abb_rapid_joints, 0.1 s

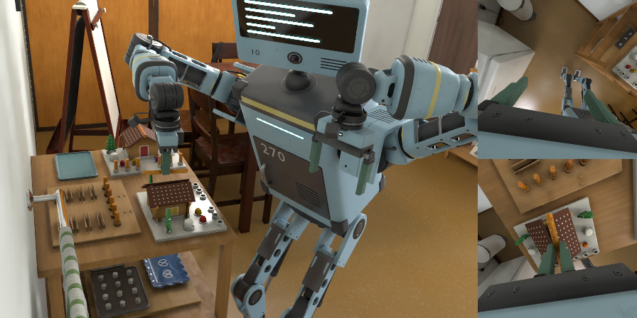R joints 144 41 -108 119 109 -82 101, 421 -169 144, 0 0 -100, -48 -88 0, 11. L joints 23 126 35 126 -44 90 -132, 316 295 289, 0 0 -100, 0 -100 0, 110. Torso joints 416. Base. Camera 1106 756 740, -65 -62 -43, -72 69 8
T_ROB_R: MoveAbsJ [143.9,41.5,-107.9,118.7,108.9,-81.7,101.5], vmax, fine, tool0;
T_ROB_R: g_MoveTo 11.0;
T_ROB_L: MoveAbsJ [23.0,126.3,34.7,125.9,-43.5,89.6,-131.8], vmax, fine, tool0;
T_ROB_L: g_MoveTo 110.0;
Set_torso [416.1];
Set_base [0.0,0.0,0.0];

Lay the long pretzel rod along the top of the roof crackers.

T_ROB_R: MoveAbsJ [142.5,40.8,-107.2,119.9,107.7,-81.2,97.1], vmax, fine, tool0;
T_ROB_R: g_MoveTo 9.7;
